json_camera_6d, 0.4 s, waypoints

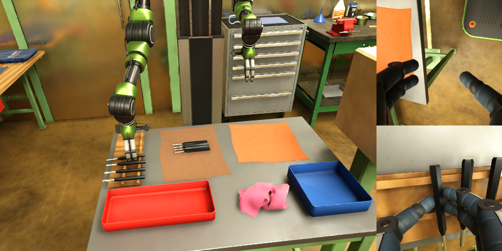R -219 118 1093, 7 93 36, 14 35 -93, 9, tips 0 -14 144, 12 12 147, -12 12 146. L 287 -230 1338, 3 97 24, 4 -24 97, 55, tips 0 37 146, 12 -36 147, -12 -36 147. Base. Camera 1560, -4 -84 -54
{"right": {"position": [-0.219, 0.118, 1.093], "rotation": [0.988, -0.114, 0.104, 0.137, 0.345, -0.929], "gripper": 0.009, "thumb": [0.000, -0.014, 0.144], "index": [0.012, 0.012, 0.147], "middle": [-0.012, 0.012, 0.146]}, "left": {"position": [0.287, -0.230, 1.338], "rotation": [-0.999, 0.022, 0.045, 0.038, -0.241, 0.970], "gripper": 0.055, "thumb": [0.000, 0.037, 0.146], "index": [0.012, -0.036, 0.147], "middle": [-0.012, -0.036, 0.147]}, "base": [0.000, 0.000, 0.000]}

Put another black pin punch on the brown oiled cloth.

{"right": {"position": [-0.220, 0.113, 1.089], "rotation": [0.988, -0.115, 0.103, 0.136, 0.333, -0.933], "gripper": 0.000, "thumb": [0.000, 0.000, 0.139], "index": [0.012, 0.000, 0.141], "middle": [-0.012, 0.000, 0.142]}, "left": {"position": [0.287, -0.230, 1.338], "rotation": [-0.999, 0.022, 0.045, 0.038, -0.241, 0.970], "gripper": 0.055, "thumb": [0.000, 0.037, 0.146], "index": [0.012, -0.036, 0.147], "middle": [-0.012, -0.036, 0.147]}, "base": [0.000, 0.000, 0.000]}
